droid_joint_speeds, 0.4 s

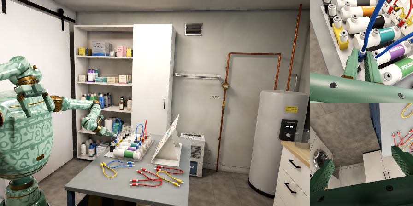R joints 141 53 -84 123 -114 127 -153, 370 -216 436, 42 -1 -91, 0 100 -1, 110. L joints 83 60 -101 134 90 -154 13, 428 376 140, 48 68 -55, 83 -55 5, 14. Torso joints 349. Base. Camera 1036 -932 642, -21 96 -17, 97 22 4

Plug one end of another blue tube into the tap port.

[0.00, 0.00, 0.00, 0.00, 0.00, 0.00, 0.00, 0.00, -0.07, 0.07, 0.01, -0.02, -0.27, 0.14, -0.27, 1.00, 0.000, 0.000, 0.000, 0.000]
